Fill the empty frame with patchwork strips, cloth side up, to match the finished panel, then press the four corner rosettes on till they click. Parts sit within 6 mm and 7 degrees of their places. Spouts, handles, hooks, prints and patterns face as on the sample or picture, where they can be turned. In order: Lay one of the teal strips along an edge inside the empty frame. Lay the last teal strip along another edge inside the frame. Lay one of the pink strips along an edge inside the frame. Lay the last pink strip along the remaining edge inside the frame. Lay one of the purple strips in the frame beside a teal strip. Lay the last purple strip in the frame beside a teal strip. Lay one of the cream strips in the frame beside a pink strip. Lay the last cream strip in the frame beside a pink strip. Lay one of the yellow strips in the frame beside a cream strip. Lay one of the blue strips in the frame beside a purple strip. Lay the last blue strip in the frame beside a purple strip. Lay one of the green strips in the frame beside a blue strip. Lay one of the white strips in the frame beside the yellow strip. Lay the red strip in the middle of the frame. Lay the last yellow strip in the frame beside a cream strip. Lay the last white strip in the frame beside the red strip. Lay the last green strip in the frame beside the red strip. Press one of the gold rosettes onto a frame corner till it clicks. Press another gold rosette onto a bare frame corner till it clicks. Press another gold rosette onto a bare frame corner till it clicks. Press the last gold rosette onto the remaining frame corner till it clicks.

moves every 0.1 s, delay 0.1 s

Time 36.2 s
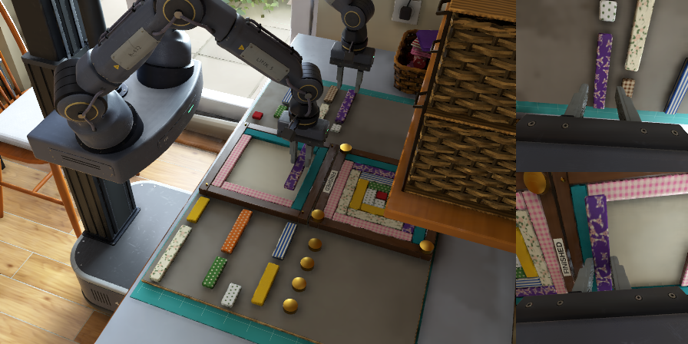C545 R528729485500600499407500537024e467621483 L566729559500600500407500537040e508626591

hold
hold
R499501499 L499502500
R499504500499500500500 L499506500
R498508500498500501500 L499511499
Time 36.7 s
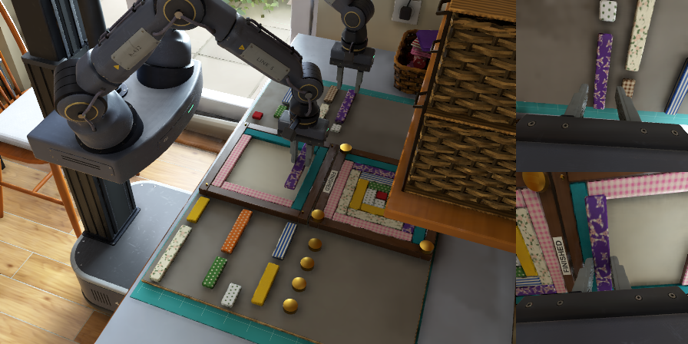C545 R528730485500600499407500537024e467621483 L566730559500600500407500537040e508627591

R497511501497500501500 L499515499
R497512500497500501500 L499517499
R498510500497500501500 L499518499
R499509500 L499516499
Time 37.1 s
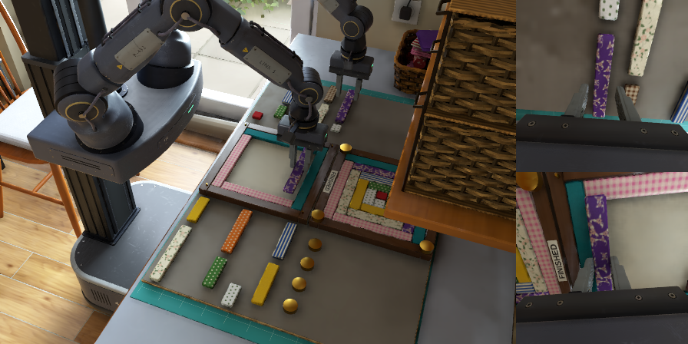C545 R528735485498600495407500537024e470624486 L566737559500600500407500537040e511631590

R499509501 L499514500
R500507502 L499509500
R500504503 L499505500
R501501502501500499500 L499502500
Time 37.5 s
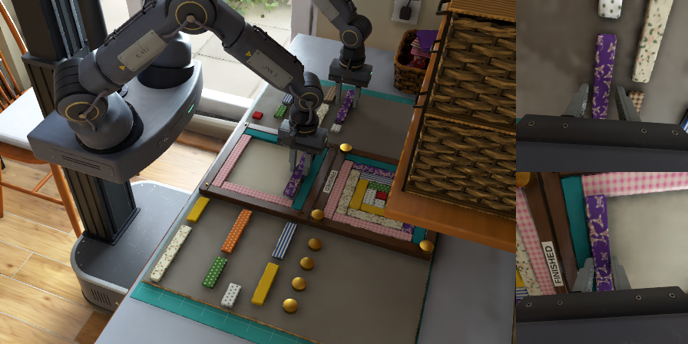C545 R528738486498600494407500537024e471626488 L566742559500600500407500537040e513633589

R500502501503500499500
R500503500504500499500
R501503499504500498500 L499499499
R501502499
